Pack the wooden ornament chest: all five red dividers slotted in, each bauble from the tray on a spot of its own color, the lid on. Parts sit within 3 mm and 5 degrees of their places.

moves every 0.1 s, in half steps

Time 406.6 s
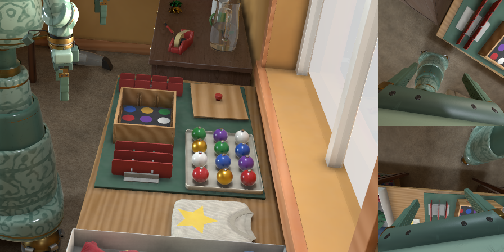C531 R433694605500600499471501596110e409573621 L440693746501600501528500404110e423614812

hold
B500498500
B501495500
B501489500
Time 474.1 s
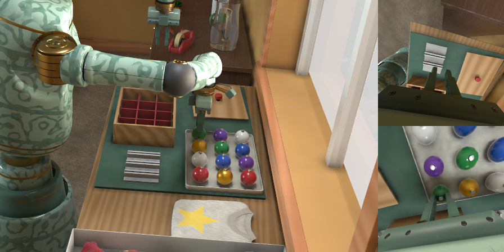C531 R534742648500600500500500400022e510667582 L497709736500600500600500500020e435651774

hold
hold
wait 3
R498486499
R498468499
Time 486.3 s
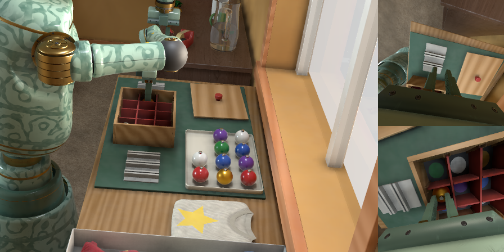C531 R490741689500600500500500400020e505668621 L497709736500600500600500500020e435651774

hold
hold
hold
hold
R498488499
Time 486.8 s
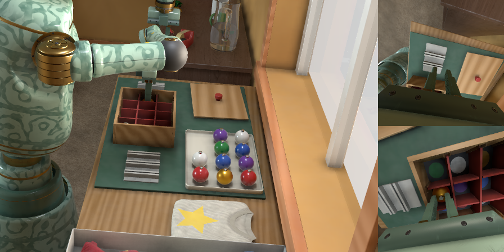C531 R490741689500600500500500400020e505668621 L497709736500600500600500500020e435651774

R499474498
R502456494
R508446488
R518458468
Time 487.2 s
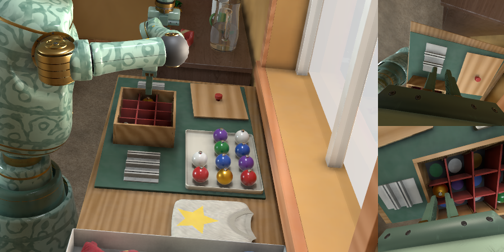C531 R491733688500600500500500400020e506663619 L497709736500600500600500500020e435651774

R529476448500500500504
R544490427
R549496414
R553498409
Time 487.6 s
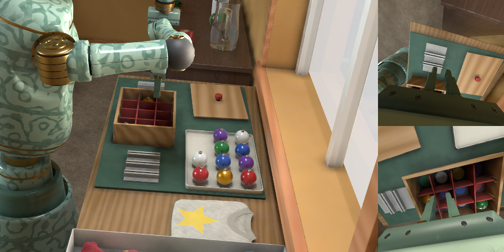C531 R498730676500600500500500400024e510660604 L497709736500600500600500500020e435651774

R553498409
R553500409
R554500407
R554498407
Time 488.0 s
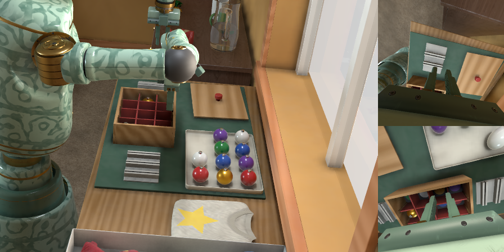C531 R510730654500600501500501400024e510659583 L497709736500600500600500500020e435651774

R553498409
R553498409
R553500409
R553498409
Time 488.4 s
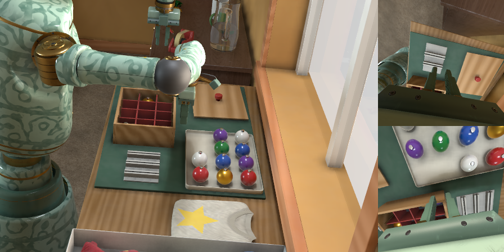C531 R521730634500600501500501400024e506658565 L497709736500600500600500500020e435651774

R552500411
R549504416
R544508427
R532510447e486498475
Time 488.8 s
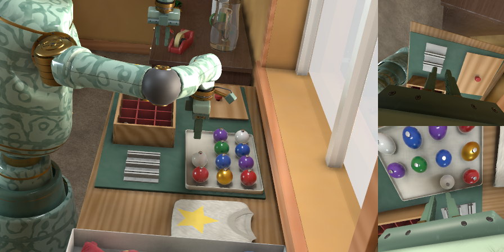C531 R531731616500600500500500400024e500659553 L497709736500600500600500500020e435651774

R519510468
R508506486
hold
hold
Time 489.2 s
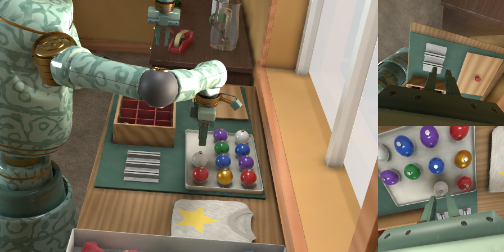C531 R534732611500600500500500400024e499659551 L497709736500600500600500500020e435651774

hold
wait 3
R498504499
R498510499
R498522499
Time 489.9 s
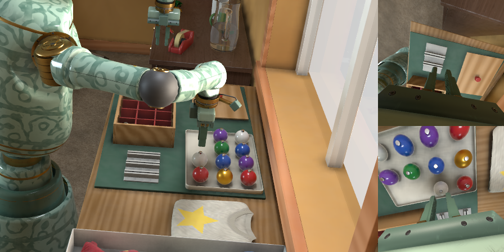C531 R533733611500600500500500400024e499659551 L497709736500600500600500500020e435651774

R500530500
R498534499
R498532499
R498524499
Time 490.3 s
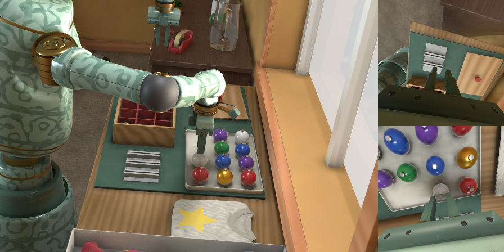C531 R533740611500600500500500400024e500663552 L497709736500600500600500500020e435651774

R500514500
hold
hold
R500498500500500500483
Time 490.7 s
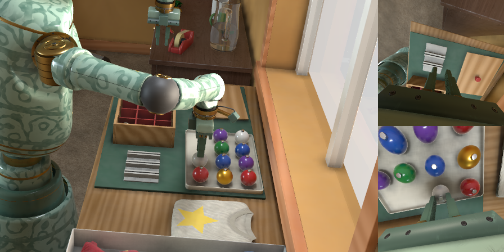C531 R533742611500600500500500400024e500664552 L497709736500600500600500500020e435651774

hold
hold
hold
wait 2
R498490499
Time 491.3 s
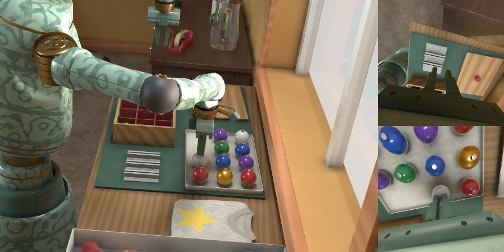C531 R534742611500600500500500400009e500663552 L497709736500600500600500500020e435651774

R498472499
R498444501
R495424505
R482422513
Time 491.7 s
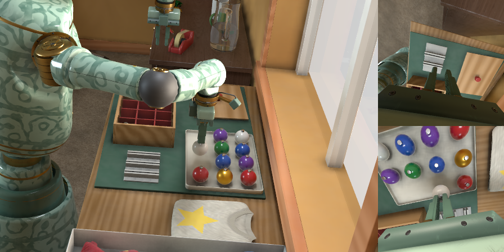C531 R533730612500600500500500400009e499659551 L497709736500600500600500500020e435651774

R466430526498500499500
R444452542
R426476554
R418492562e516490532
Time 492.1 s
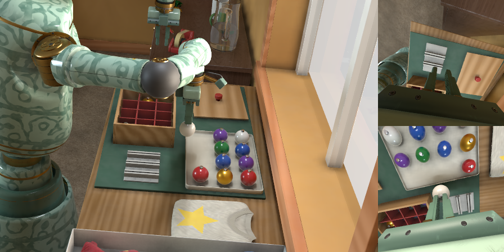C531 R523721620501600499500499400009e500654553 L497709736500600500600500500020e435651774

R415498565e521494543
R412500567e523496550
R412500567e524498561
R414500567e524500567
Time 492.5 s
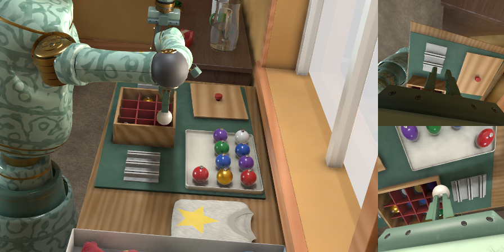C531 R503721637501600499500499400009e505653565 L497709736500600500600500500020e435651774

R412502567e523502579
R412502567
R414500567
R420504562
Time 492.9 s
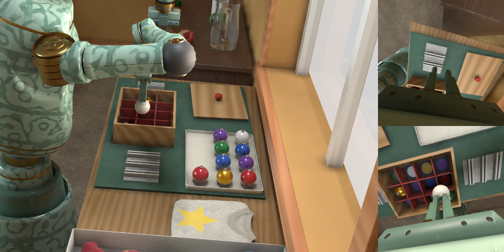C531 R487721649501600499500499400009e509653583 L497709736500600500600500500020e435651774

R428508554
R447512539
R466514524
R484510512
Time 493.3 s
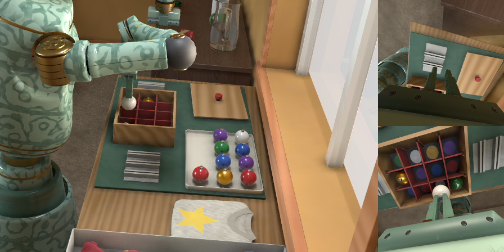C531 R476724658501600499500499400009e510656597 L497709736500600500600500500020e435651774

hold
hold
hold
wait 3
R498504499
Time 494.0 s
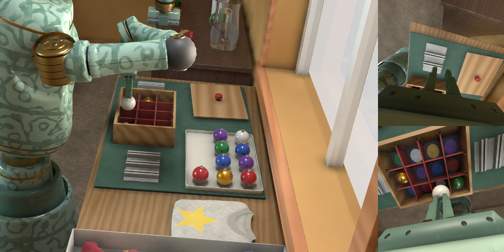C531 R475724659500600499500499400009e510656598 L497709736500600500600500500020e435651774

R498512499502500501500
R498522499
R498532499
R498544499
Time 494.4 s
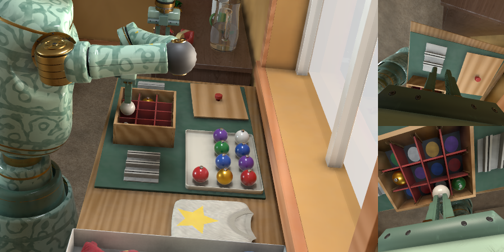C531 R475729659500600500500500400009e510659598 L497709736500600500600500500020e435651774

R500552500
R500548500
R500538500
R498526499
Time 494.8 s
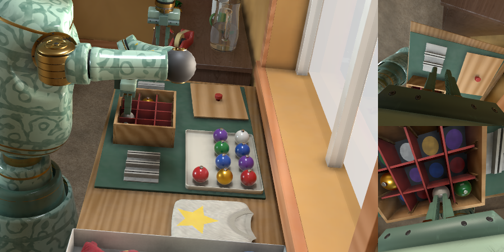C531 R475740659500600500500500400009e511666599 L497709736500600500600500500020e435651774

R498516499501500498511
hold
hold
hold
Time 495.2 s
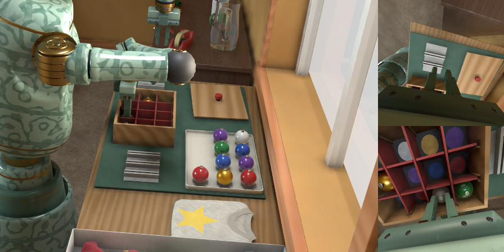C531 R475741659501600500500500400020e511667599 L497709736500600500600500500020e435651774

hold
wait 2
R500488500
R500474500
R504456495
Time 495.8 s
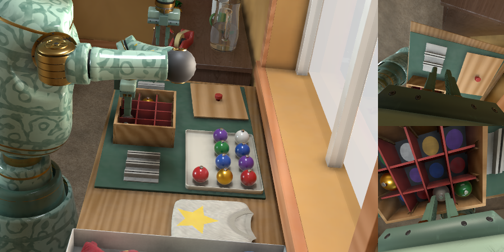C531 R475739659501600500500500400020e511665599 L497709736500600500600500500020e435651774

R508448488
R525458472
R539474457500500500504
R555490439
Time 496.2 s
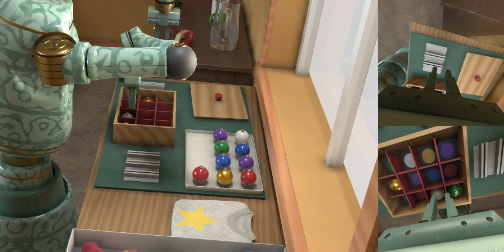C531 R480730653501600500500500400024e511660590 L497709736500600500600500500020e435651774

R566498427
R570498422e482484397
R570498422
R570500422
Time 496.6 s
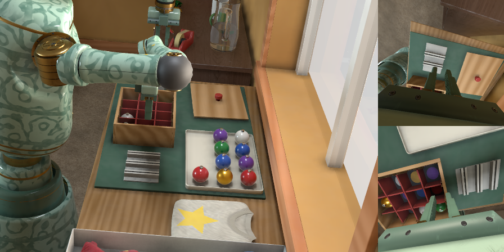C531 R494730637500600501500501400024e507657568 L497709736500600500600500500020e435651774

R572500423
R572498421
R572498421
R572500423
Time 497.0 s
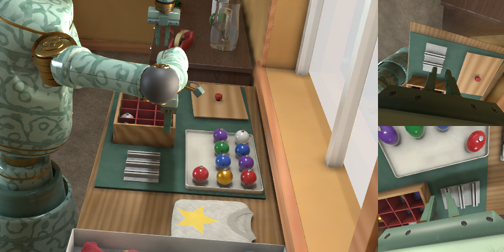C531 R507730622500600501500501400024e499657550 L497709736500600500600500500020e435651774

R572500423
R572498421
R569498424e474498468
R566504429e480500476
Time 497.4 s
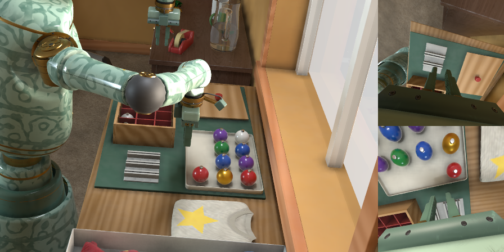C531 R524730603500600501500501400024e491658541 L497709736500600500600500500020e435651774

R559508438e486502484
R542512454
R525512472
R512508487
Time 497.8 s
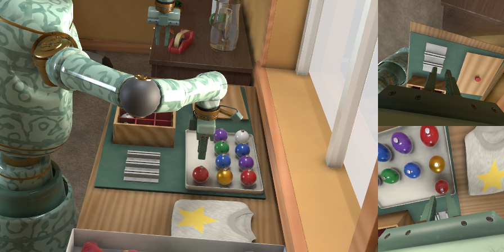C531 R533732593500600501500501400024e489659538 L497709736500600500600500500020e435651774

hold
hold
hold
hold
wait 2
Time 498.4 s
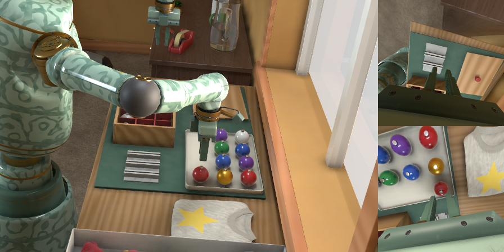C531 R534733592501600500500500400024e489659538 L497709736500600500600500500020e435651774

R498506499
R498518499499500502500
R498532499
R498542499
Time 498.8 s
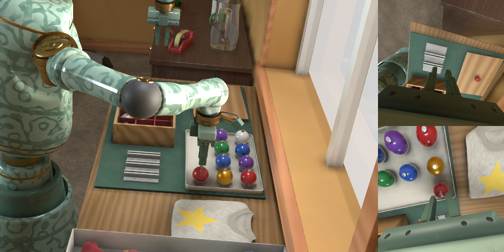C531 R534738592500600500500500400024e490660539 L497709736500600500600500500020e435651774

R498536499
R500524500
R500510500
hold
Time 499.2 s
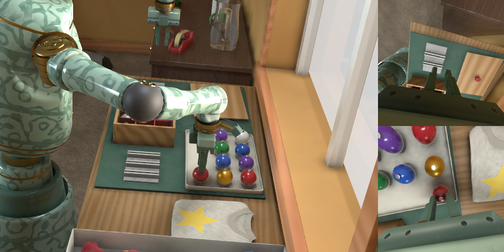C531 R534742592500600500500500400024e491663540 L497709736500600500600500500020e435651774

hold
R498498499500500500483
hold
hold
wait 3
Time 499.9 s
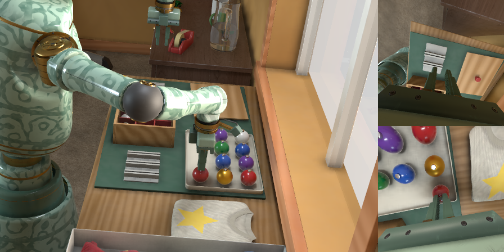C531 R534742592500600500500500400009e491663540 L497709736500600500600500500020e435651774

R500486500
R500470500
R498442501
R495422505
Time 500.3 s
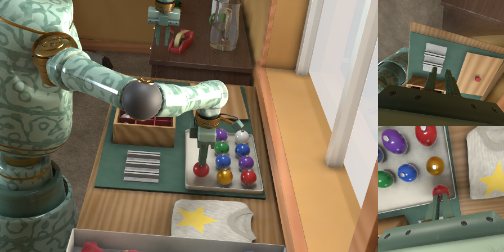C531 R534736592500600500500500400009e490660539 L497709736500600500600500500020e435651774

R485418516
R474430534
R457456556e513474520
R443478575e522478531
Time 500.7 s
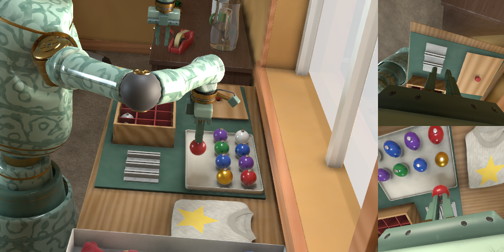C531 R530722597500600500500500400009e490655540 L497709736500600500600500500020e435651774

R436492586
R434496587500500500500
R431500588
R431500588
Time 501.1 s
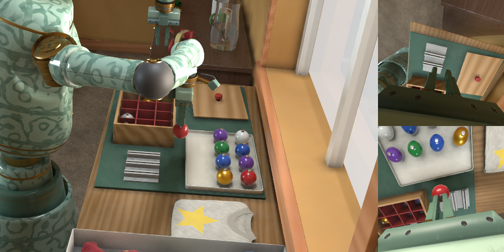C531 R515720618500600499500499400009e497652550 L497709736500600500600500500020e435651774

R431500590
R431500588
R431502588e532494590
R433500589
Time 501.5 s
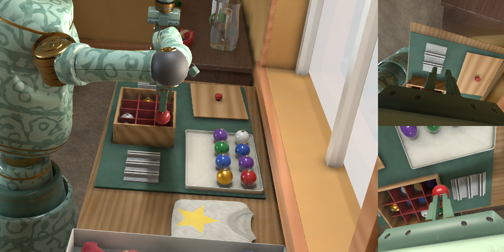C531 R501721637500600499500499400009e505651567 L497709736500600500600500500020e435651774

R432500591
R433500589
R431500588
R433500589
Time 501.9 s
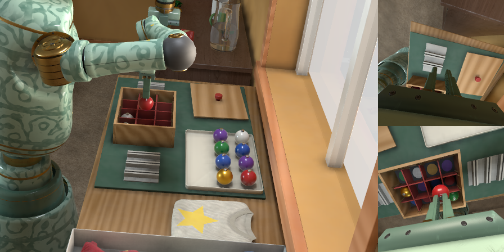C531 R488721656500600499500499400009e509651590 L497709736500600500600500500020e435651774

R436504586
R443510575
R459512555
R474512534
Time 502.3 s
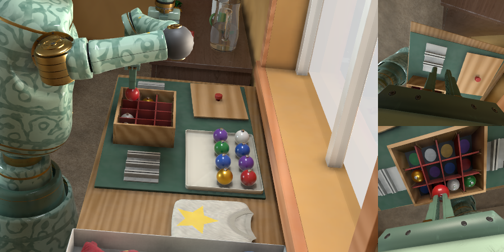C531 R477722672500600499500499400009e508654609 L497709736500600500600500500020e435651774

R487508517
hold
hold
hold
hold
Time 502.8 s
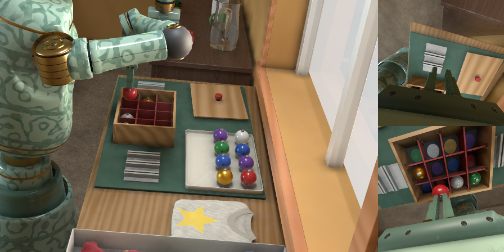C531 R475723674500600500500500400009e507655612 L497709736500600500600500500020e435651774

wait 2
R499506498
R499512498
R499524498
R498534499
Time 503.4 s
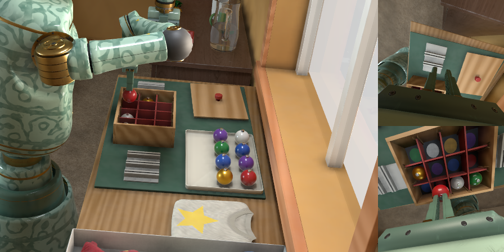C531 R475726674500600500500500400009e508657612 L497709736500600500600500500020e435651774

R498546499
R500554500
R500550500
R500540500
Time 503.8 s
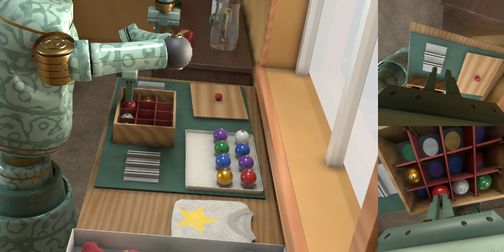C531 R475737674500600500500500400009e508663613 L497709736500600500600500500020e435651774

R500528500
R498518499500500500511
hold
hold
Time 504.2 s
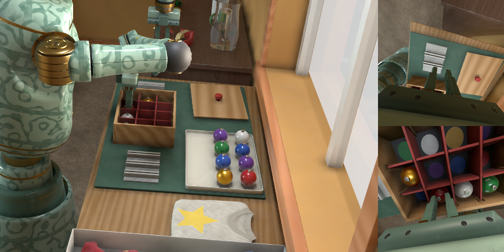C531 R475741674500600500500500400020e508666613 L497709736500600500600500500020e435651774

hold
hold
hold
R501488498
R501474498
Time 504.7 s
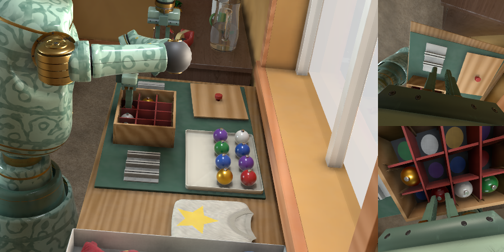C531 R475741674500600500500500400020e508665613 L497709736500600500600500500020e435651774

R505456497
R516446494
R539458488
R559476482500500500504
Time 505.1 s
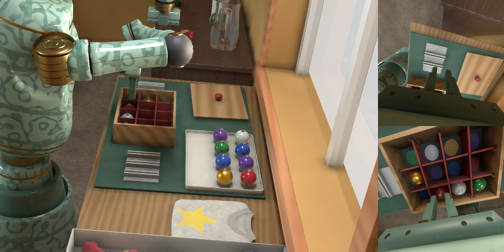C531 R479731673500600500500500400020e509659609 L497709736501600500600499500020e435651774

R582490474
R596498469
R603500467
R603498467
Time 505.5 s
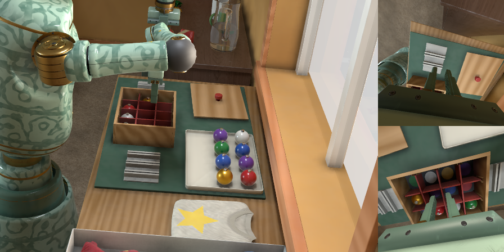C531 R498730666499600500500500400024e510658597 L497709736500600500600500500020e435651774

R605498468501500498500
R602498469
R602500469
R603500467
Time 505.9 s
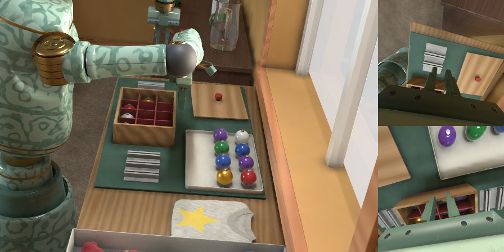C531 R518730660500600500500500400024e510657590 L497709736500600500600500500020e435651774

R603498467
R602500469
R596504471
R582508476
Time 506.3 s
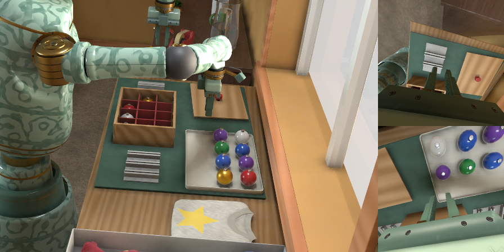C531 R542730651499600500500500400024e511659589 L497709736500600500600500500020e435651774

R561510482
R536512490
R516508496
hold
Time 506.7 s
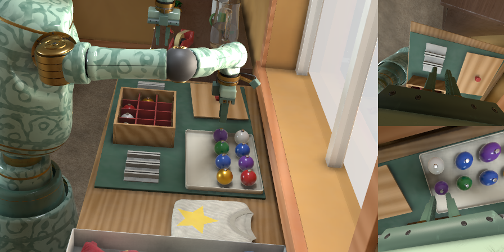C531 R551733648500600500500500400024e511661591 L497709736500600500600500500020e435651774

hold
hold
hold
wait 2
R499504498
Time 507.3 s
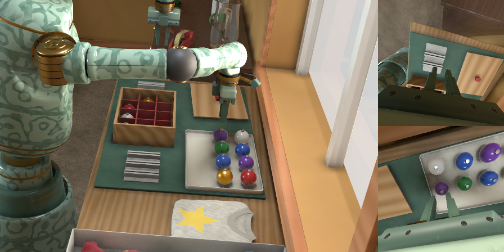C531 R551733648500600500500500400024e511661591 L497709736500600500600500500020e435651774

R499510496
R499520496
R499528498
R498534499
